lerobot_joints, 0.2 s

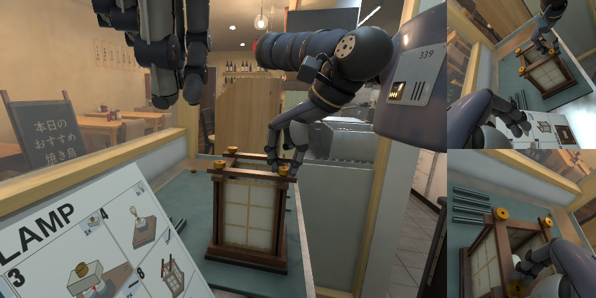R joints 94 -11 -98 99 79 -115 157, 382 85 239, 0 0 -100, 66 -75 0, 17, tips 14 30 125, 24 63 126, 6 62 125, -10 43 56, -22 42 51. L joints 88 60 -64 72 119 -102 -69, 521 370 384, 0 0 -100, 0 100 0, 20, tips 15 -29 124, 24 -65 125, 6 -64 125, -10 -40 66, -21 -39 60. Torso joints 761. Base. Camera 482 520 380, 4 -97 -24, -100 -5 2
{"right_j1.pos": 94.3, "right_j2.pos": -11.2, "right_j3.pos": -97.6, "right_j4.pos": 99.5, "right_j5.pos": 79.1, "right_j6.pos": -115.3, "right_j7.pos": 157.0, "right_grip.pos": 18, "right_thumb_x.pos": 14.3, "right_thumb_y.pos": 30.3, "right_thumb_z.pos": 124.9, "right_index_x.pos": 23.9, "right_index_y.pos": 62.8, "right_index_z.pos": 125.8, "right_middle_x.pos": 5.8, "right_middle_y.pos": 61.9, "right_middle_z.pos": 125.0, "right_ring_x.pos": -9.9, "right_ring_y.pos": 43.0, "right_ring_z.pos": 56.2, "right_little_x.pos": -21.8, "right_little_y.pos": 41.8, "right_little_z.pos": 51.1, "left_j1.pos": 88.0, "left_j2.pos": 60.3, "left_j3.pos": -64.2, "left_j4.pos": 72.0, "left_j5.pos": 118.6, "left_j6.pos": -102.3, "left_j7.pos": -68.9, "left_grip.pos": 21, "left_thumb_x.pos": 14.8, "left_thumb_y.pos": -29.2, "left_thumb_z.pos": 124.1, "left_index_x.pos": 23.6, "left_index_y.pos": -64.6, "left_index_z.pos": 125.2, "left_middle_x.pos": 6.5, "left_middle_y.pos": -64.2, "left_middle_z.pos": 125.1, "left_ring_x.pos": -9.8, "left_ring_y.pos": -40.3, "left_ring_z.pos": 66.1, "left_little_x.pos": -21.4, "left_little_y.pos": -39.1, "left_little_z.pos": 59.6, "t1.pos": 760.6, "forward.pos": 0.0, "left.pos": 0.0, "turn_left.pos": 0.0}

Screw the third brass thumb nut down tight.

{"right_j1.pos": 94.1, "right_j2.pos": -11.4, "right_j3.pos": -97.5, "right_j4.pos": 99.2, "right_j5.pos": 79.3, "right_j6.pos": -115.5, "right_j7.pos": 157.5, "right_grip.pos": 2, "right_thumb_x.pos": 16.3, "right_thumb_y.pos": 39.3, "right_thumb_z.pos": 122.3, "right_index_x.pos": 23.4, "right_index_y.pos": 57.3, "right_index_z.pos": 123.8, "right_middle_x.pos": 5.8, "right_middle_y.pos": 58.4, "right_middle_z.pos": 123.5, "right_ring_x.pos": -10.1, "right_ring_y.pos": 42.9, "right_ring_z.pos": 55.9, "right_little_x.pos": -21.3, "right_little_y.pos": 41.4, "right_little_z.pos": 51.4, "left_j1.pos": 88.0, "left_j2.pos": 60.3, "left_j3.pos": -64.2, "left_j4.pos": 72.0, "left_j5.pos": 118.6, "left_j6.pos": -102.3, "left_j7.pos": -68.9, "left_grip.pos": 21, "left_thumb_x.pos": 14.7, "left_thumb_y.pos": -29.1, "left_thumb_z.pos": 124.5, "left_index_x.pos": 23.3, "left_index_y.pos": -64.5, "left_index_z.pos": 125.7, "left_middle_x.pos": 6.5, "left_middle_y.pos": -64.1, "left_middle_z.pos": 125.1, "left_ring_x.pos": -9.9, "left_ring_y.pos": -40.2, "left_ring_z.pos": 65.3, "left_little_x.pos": -20.8, "left_little_y.pos": -39.2, "left_little_z.pos": 59.1, "t1.pos": 760.6, "forward.pos": 0.0, "left.pos": 0.0, "turn_left.pos": 0.0}
